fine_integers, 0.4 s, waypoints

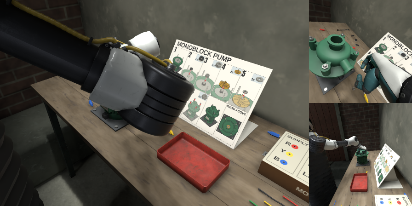R 423 -461 181, 10 20 -97, 93 -37 1, 9, tips 18 30 107, 18 65 107, 7 44 74, -10 41 66, -21 39 60. Base. Camera -301 -445 592, 82 -7 -57, -10 -100 -1
42276,-46133,18134,-24959,-16883,-2923,930,1777,2979,10653,1763,6465,10746,657,4352,7428,-972,4068,6631,-2115,3898,5957,0,0,0

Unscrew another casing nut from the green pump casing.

46594,-37967,25086,-28548,-13404,-1123,953,1779,2973,10660,1761,6413,10746,655,4360,7446,-975,4075,6581,-2086,3885,5963,15,1,-5
